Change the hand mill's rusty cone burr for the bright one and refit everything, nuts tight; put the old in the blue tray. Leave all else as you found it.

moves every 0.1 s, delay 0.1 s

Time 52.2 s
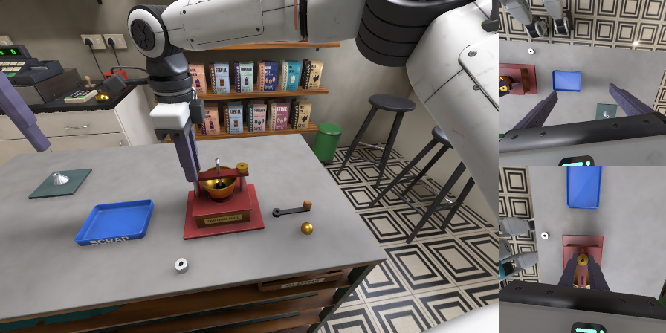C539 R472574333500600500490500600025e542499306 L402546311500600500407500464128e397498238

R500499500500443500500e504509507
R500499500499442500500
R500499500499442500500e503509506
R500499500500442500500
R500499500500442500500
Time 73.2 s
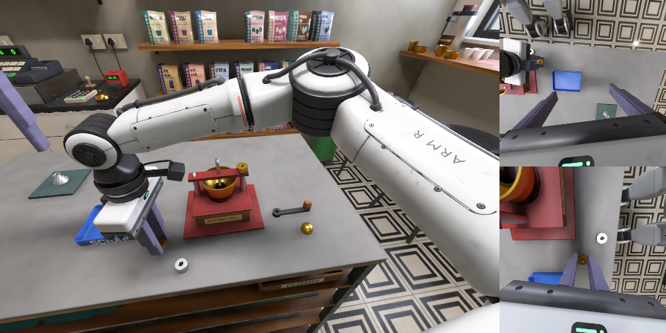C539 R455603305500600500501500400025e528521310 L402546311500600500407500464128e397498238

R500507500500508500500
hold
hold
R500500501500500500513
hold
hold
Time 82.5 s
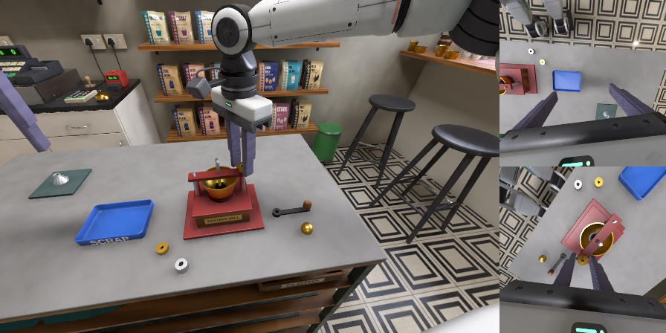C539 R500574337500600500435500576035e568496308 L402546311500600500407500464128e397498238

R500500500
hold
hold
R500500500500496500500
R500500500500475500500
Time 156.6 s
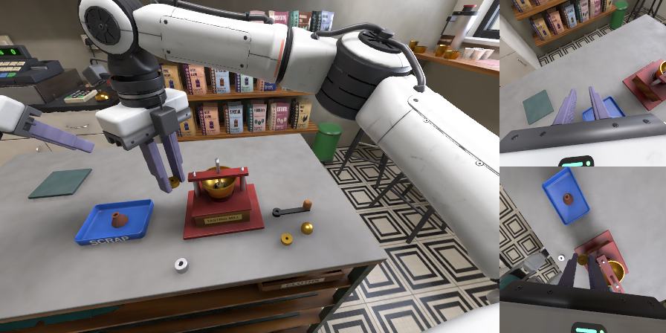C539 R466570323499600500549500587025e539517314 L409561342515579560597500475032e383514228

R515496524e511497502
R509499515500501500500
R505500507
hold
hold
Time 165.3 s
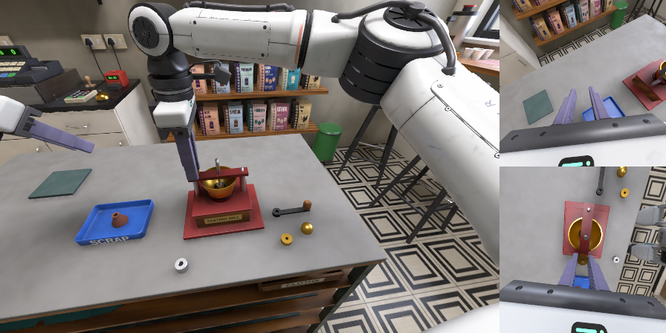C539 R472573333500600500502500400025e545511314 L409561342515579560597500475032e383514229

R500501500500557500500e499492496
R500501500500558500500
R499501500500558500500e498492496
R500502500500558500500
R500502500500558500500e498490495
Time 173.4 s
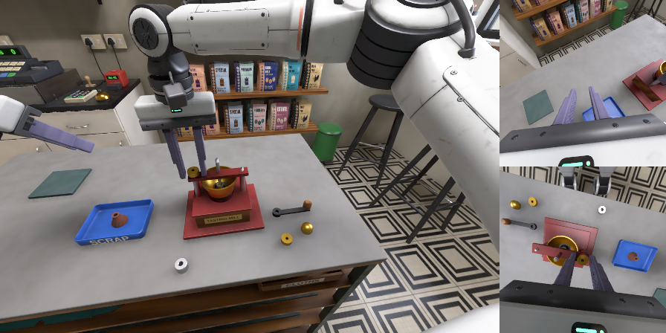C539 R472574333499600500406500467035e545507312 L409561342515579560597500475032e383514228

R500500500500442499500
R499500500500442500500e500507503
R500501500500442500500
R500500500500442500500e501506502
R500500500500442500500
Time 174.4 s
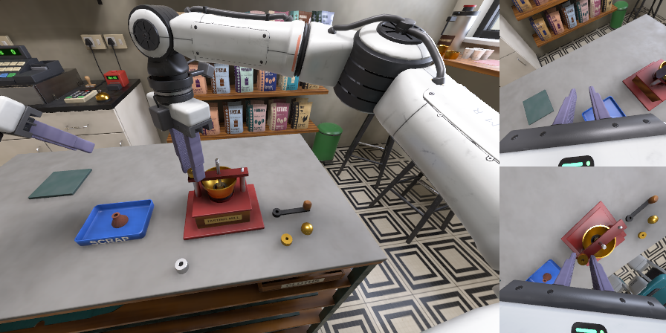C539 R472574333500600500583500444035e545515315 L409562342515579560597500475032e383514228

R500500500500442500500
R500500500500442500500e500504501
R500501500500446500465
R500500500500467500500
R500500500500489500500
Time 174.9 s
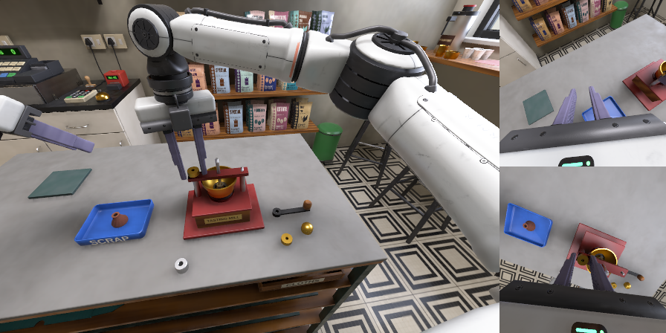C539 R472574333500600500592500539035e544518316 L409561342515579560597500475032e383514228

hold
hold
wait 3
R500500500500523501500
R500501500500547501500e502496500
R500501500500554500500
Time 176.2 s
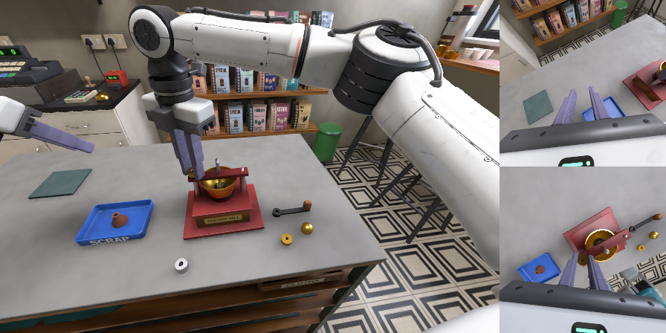C539 R472574333500600500583500444025e545516316 L409562342515579560597500475032e383514228

R500501500500555500500
R500501500500555500500e500493497
R500501500500555500500
R500501500500555500500
R500501500500555500500e499492497
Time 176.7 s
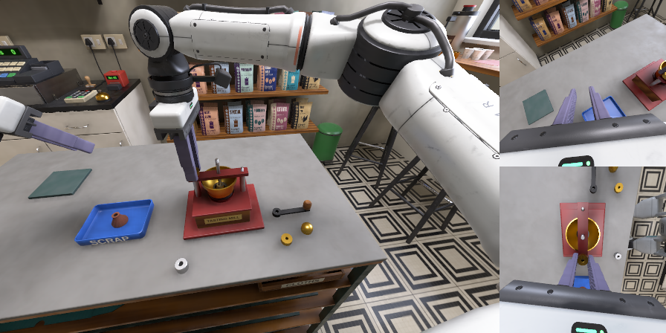C539 R472574333500600500492500400025e545512314 L409562342515579560597500475032e383514228

R500501500500554500500
R500501500500554500500e499492496
R500501500500555500500
R500501500500555500500e498491496
R500501500500555500500
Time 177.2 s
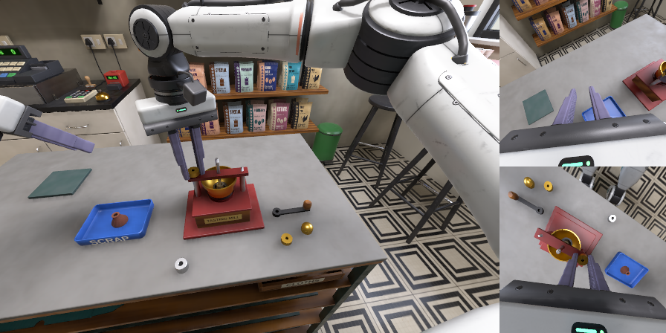C539 R472574333500600500410500457025e545507312 L409561342515579560597500475032e383514228

R500501500500555500500
R500501500500555500500e497491494
R500501500500555500500
R500501500500554500500
R500501500500547500500e497491494
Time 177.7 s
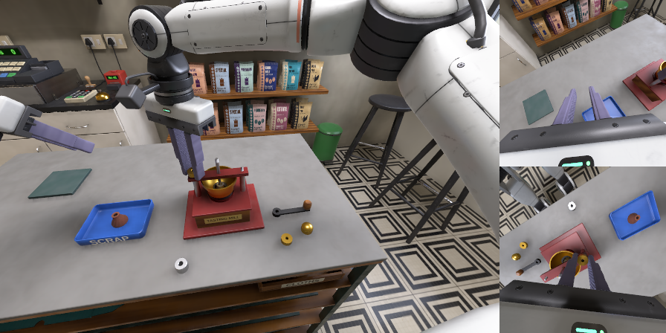C539 R472574333500600500417500556025e544503309 L409561342515579560597500475032e383514228

R500501500500536500500
R500500500500520500500
hold
hold
R500500500500500500513
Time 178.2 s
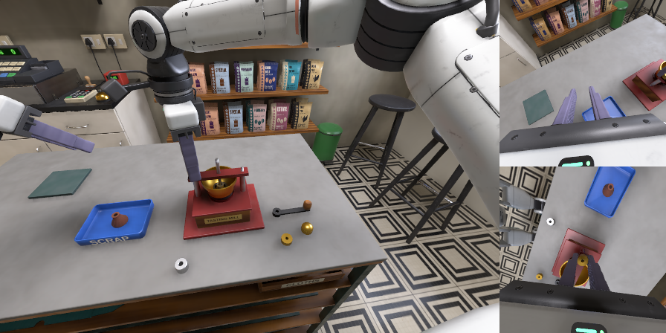C539 R472574333500600500458500591025e543500308 L409561342515579560597500475032e383514228

hold
hold
hold
R500498500500497500500
R500490500500481500500
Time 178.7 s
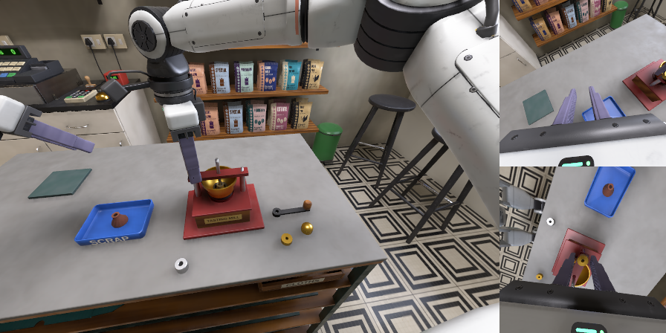C539 R472574333500600500458500591038e543500308 L409561342515579560597500475032e383514228

R501483500500463500500e502499501
R506484498500454500500e508499502
R514488495500452500500e517499504
R529495489500451500500e534498506
R542499484500450500500e547500507
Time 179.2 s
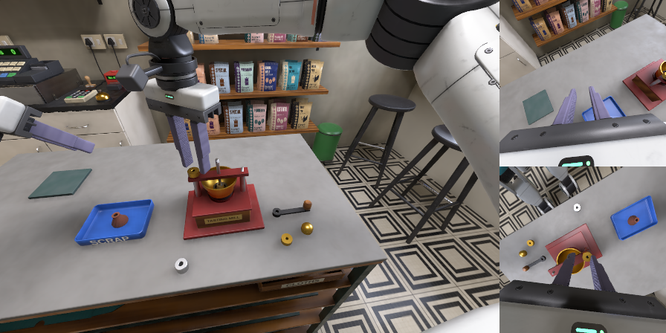C539 R477567331500600500407500537038e547500309 L409562342515579560597500475032e383514228

R550503480499448500500e554504506
R553507479499448499500
R554513478500448499500
R553518479500448499500e554519499
R549525480499448499500e549523497
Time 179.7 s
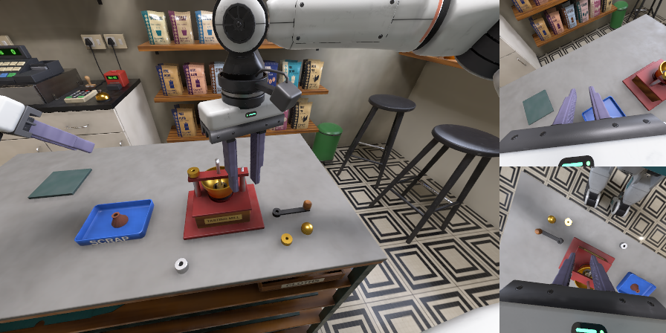C539 R505571320499600501418500442038e577504312 L409561342515579560597500475032e383514228

R545533482499448499500e544526495
R537542485499448499500
R528546488500449499500
R517542493500450499500
R509535497500451499500e505518502
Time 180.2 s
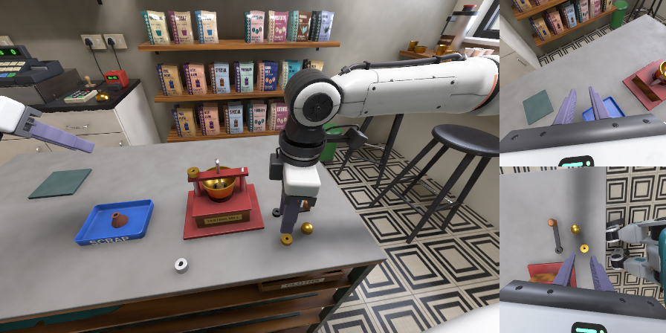C539 R525592312499600500503501400038e600519310 L409561342515579560597500475032e383514228

R503525499500453500500e500511502
R501515499500457500500e500506501
R501507499500473500500e499505501
Re500501500
hold
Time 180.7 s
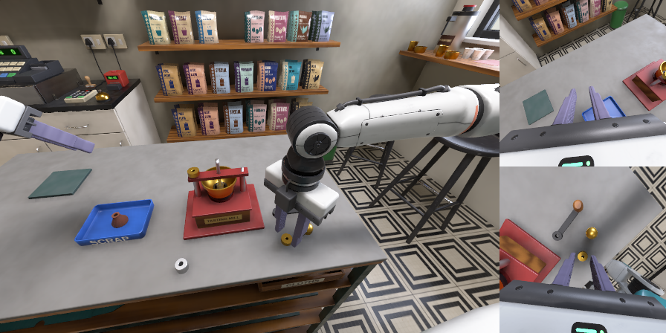C539 R527602312500600500566500425038e601525310 L409562342515579560597500475032e383514228

hold
hold
R500507501
R500514501
R500515500
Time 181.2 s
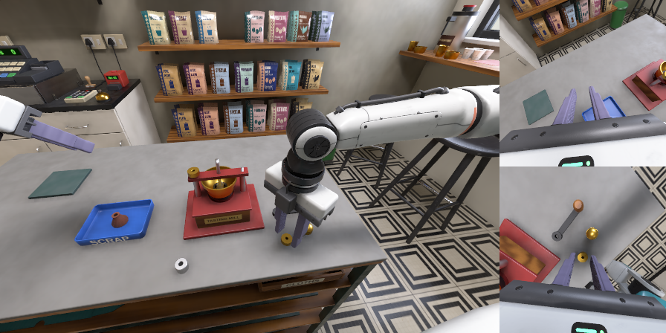C539 R527604312500600500567500426038e601526311 L409561342515579560597500475032e383514228

R500511500500500500462
hold
R500501500
hold
R500500500
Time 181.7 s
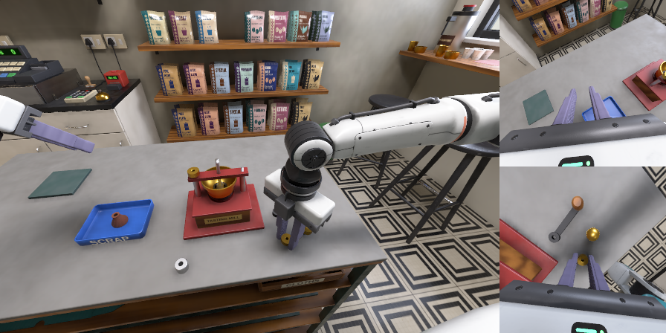C539 R527608312500600500567500426025e601528311 L409561342515579560597500475032e383514228

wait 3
R500491500500490500500
R499480501500480500500
R497466503500473500500
R495455505500468500500
R490450510500463500500e490480500
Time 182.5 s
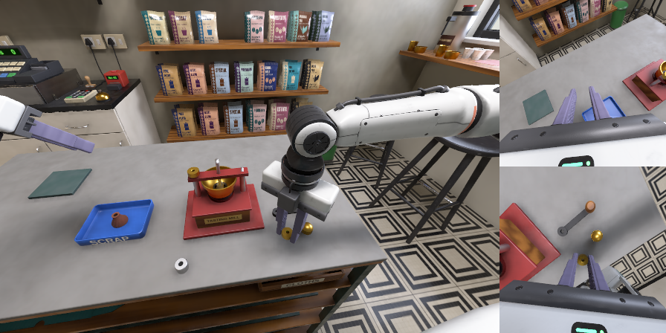C539 R526602312500600500580500441025e601525310 L409561342515579560597500475032e383514228

R484451516500460499500e482479504
R477456522500459500500e473484508
R471463527500458500500e468488510
R467473532500458500500e462493512
R465482534501459500500e460496511
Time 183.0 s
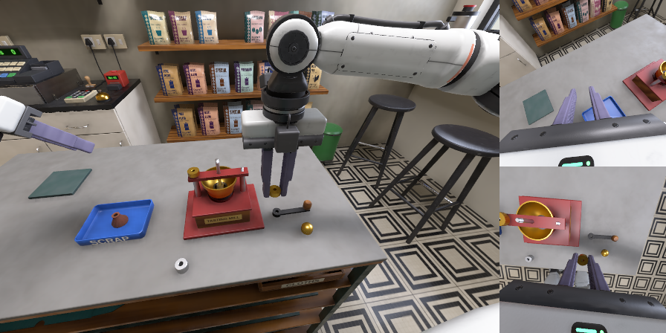C539 R516574322500600499598500518025e590516313 L409561342515579560597500475032e383514228

R470491530501462501500e466499508
R477496523501466501500
R484499516501471501500
R490500511501476500500
R495500505501486500500
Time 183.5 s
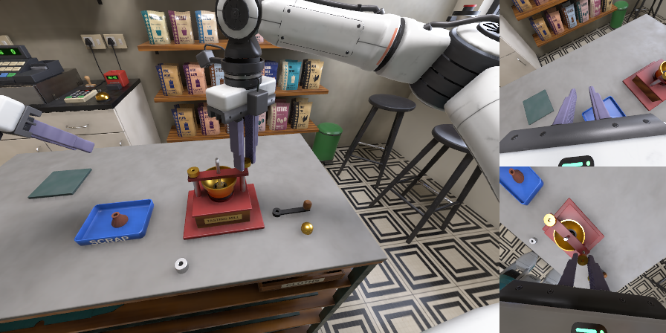C539 R501569336500600500565500576025e572516317 L409561342515579560597500475032e383514228

hold
R500501500
hold
hold
hold
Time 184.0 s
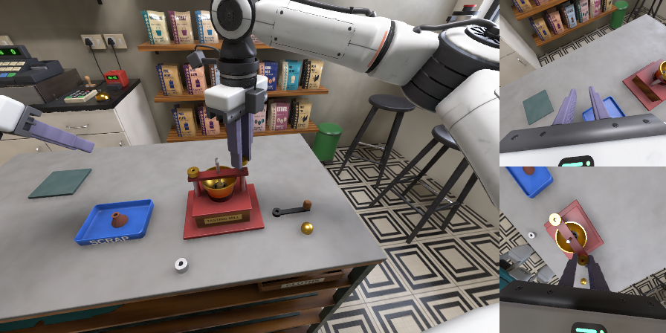C539 R500569337500600500555500584025e571516318 L409561342515579560597500475032e383514228

R500505500
R500509501
R500510501
R500509500
hold
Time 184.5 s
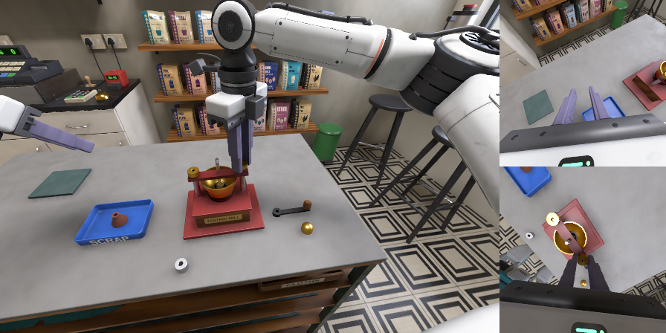C539 R500572338500600500555500584025e571518318 L409561342515579560597500475032e383514228

hold
R500501500500525500500e501496499
R500501500500549500500
R500501500500557500500e501492497
R500501500500558500500
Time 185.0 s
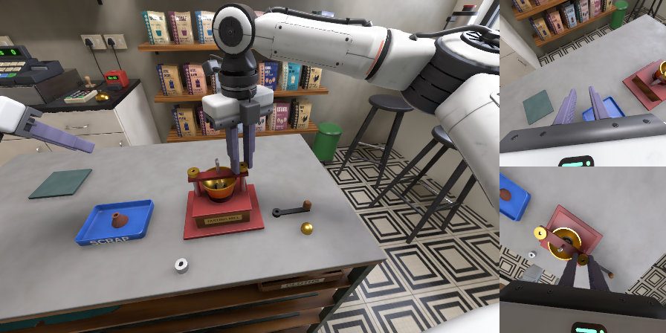C539 R500573338500600500587500549025e571517318 L409562342515579560597500475032e383514228

R500501500500558500500e501492497
R500502500500558500500
R500502500500558500500
R500502500500557500500e501492497
R500502500500557500500
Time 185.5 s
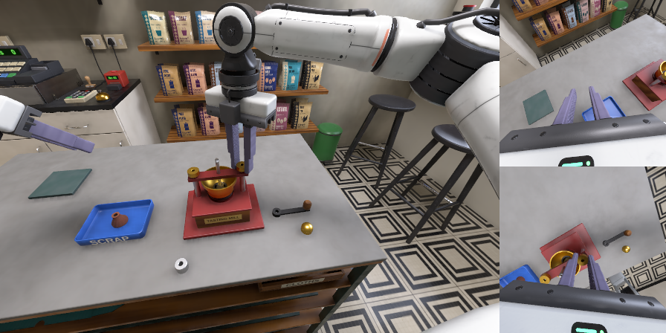C539 R500573338500600500583500444025e572513317 L409561342515579560597500475032e383514228

R500502500500558500500e500490496
R499502500500558500500
R499502500500558500500
R499502500500558500500e499491496
R499502500500558500500
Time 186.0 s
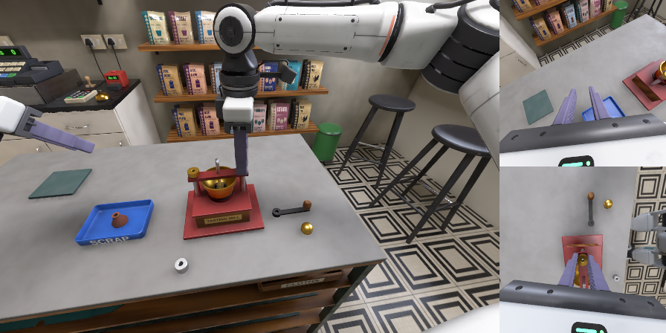C539 R500573337500600500487500401025e572509315 L409562342515579560597500475032e383514228

R499502500500558500500
R499502501500558500500e497490495
R499502501500558500500
R499502501500558500500e496488494
R499502501500558500500
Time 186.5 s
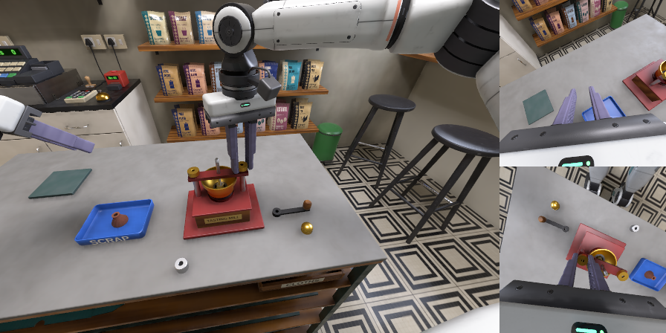C539 R500573337500600500405500468025e571503312 L409561342515579560597500475032e383514229

R499502501500558500500
R500502501500557500500e495488493
R500502501500557500500
R500502501500558500500
R500502501500554500510e497496498
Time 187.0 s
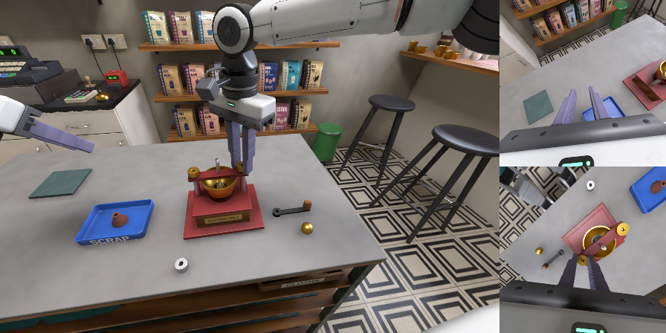C539 R500573337500600500429500570025e569496309 L409561342515579560597500475032e383514229

R500502501500533500500
R500502501500512500500
hold
hold
hold
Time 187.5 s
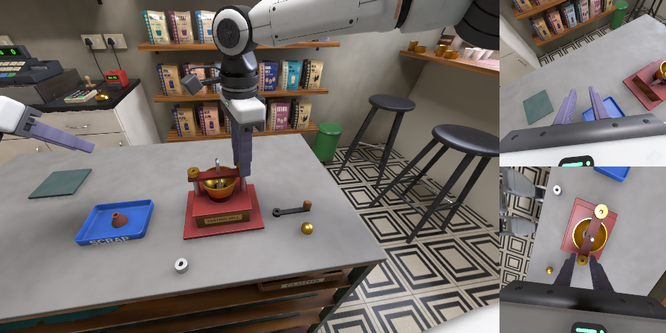C539 R500574338500600500463500593035e568495308 L409562342515579560597500475032e383514228

R500499500500495500500
R500499500500475500500
R500499500500454500500
R501499500500444500500e504512507
R500500500500442500500
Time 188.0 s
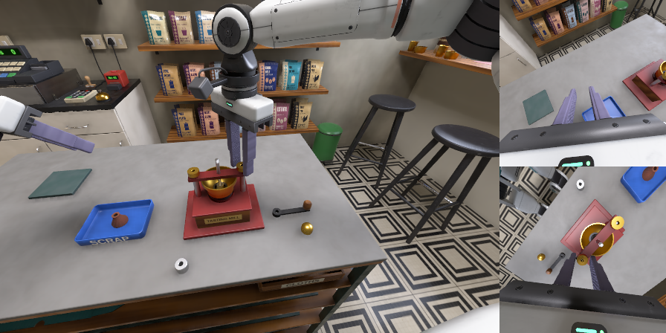C539 R500574338500600500424500565035e569498309 L409561342515579560597500475032e383514228

R500500500500442500500e502510506
R500500500500443500500
R500500500500443500500
R500500500500442499500e501510505
R500500500500442500500
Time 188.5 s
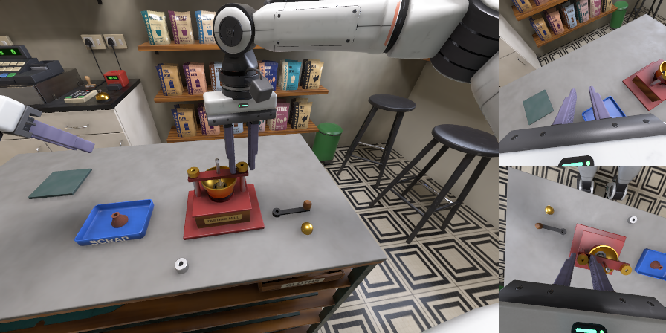C539 R500573338500600500408500462035e571505313 L409561342515579560597500475032e383514228

R500500500500442500500e501508504
R500501501500442500500
R500500500500442500500
R500500500500443500500e501508503
R500500500500443500500
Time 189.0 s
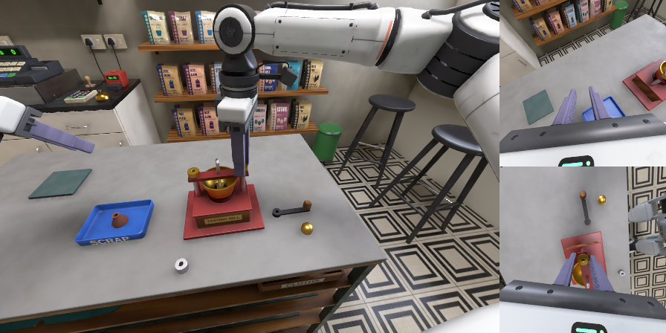C539 R500573338500600500493500400035e572510316 L409562342515579560597500475032e383514228

R499500500500442500500e500506502
R500500500500442500500
R500500500500442500500
R500500500500442500500e501507502
R500500500500442500500
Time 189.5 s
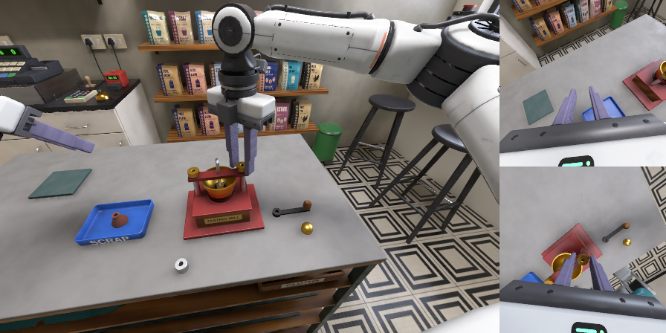C539 R500573338500600500580500440035e571515317 L409561342515579560597500475032e383514228

R500500500500442500500e500506502
R500501500500443501500
R500500500500447501465e502504501
R500500500500467500500
R500500500500488500500
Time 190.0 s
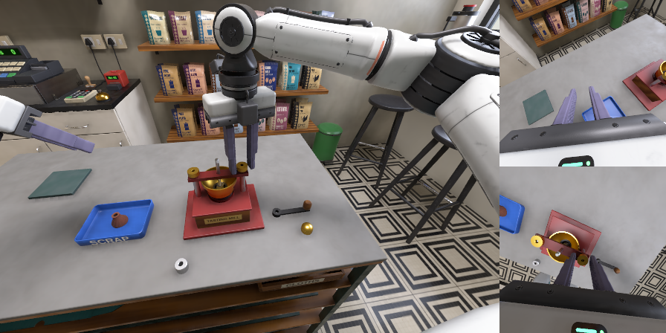C539 R500573338500600500588500548033e572518318 L409561342515579560597500475032e383514228

R500500500500498500500
R500500500500504500500
R500501500500525500500
R500501500500547500500
R500502500500556500500e500493498
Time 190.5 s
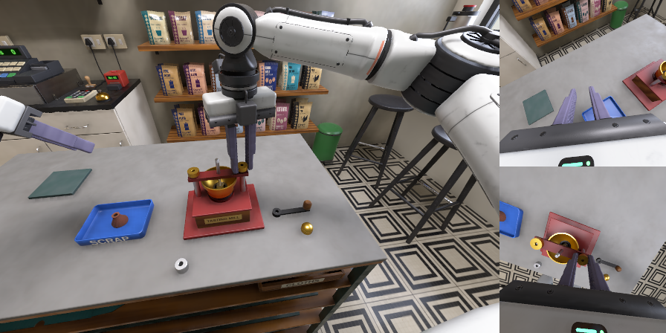C539 R500573338500600500596500528025e572518318 L409561342515579560597500475032e383514228

R500502500500558500500
R500502500500558500500
R500502500500558500500e500492497
R500502500500558500500
R499502500500557500500
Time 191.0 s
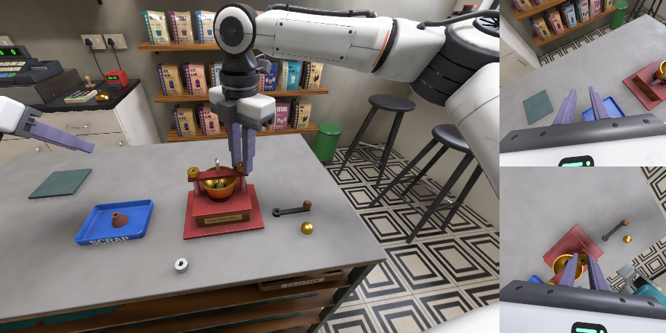C539 R500573338500600500568500426025e572514317 L409561342515579560597500475032e383514229

R499502500500557500500e499491497
R499502500500558500500
R499502500500558500500
R499502501500558500500e498491496
R499502501500558500500
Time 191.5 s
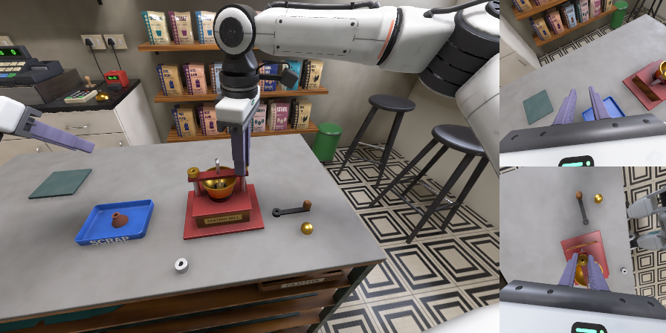C539 R500573337500600500465500406025e572510316 L409561342515579560597500475032e383514229

R499502501500558500500e498490496
R499502501500558500500
R499502501500558500500e497490495
R500502501500558500500
R500502501500557500500e497489494
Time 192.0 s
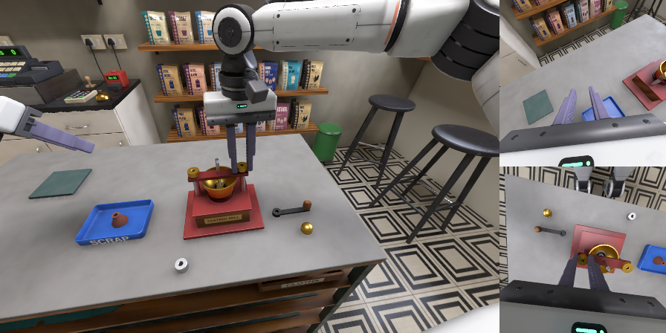C539 R500573337500600500401500490025e571504313 L409561342515579560597500475032e383514229

R500502501500557500500
R500502501500558500500
R500502501500558500500e495487493
R500502501500554500510
R500502501500534500500
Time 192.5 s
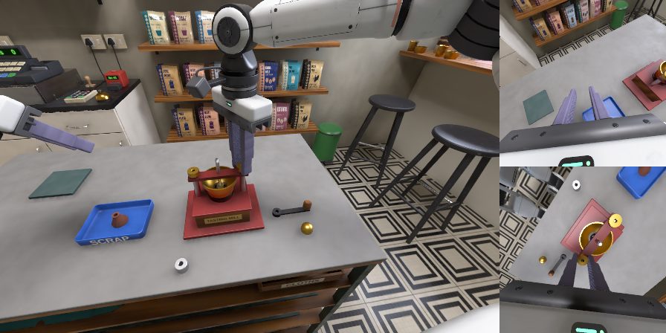C539 R500574337500600500445500584025e569498309 L409561342515579560597500475032e383514229

hold
hold
hold
R500499500
hold
hold
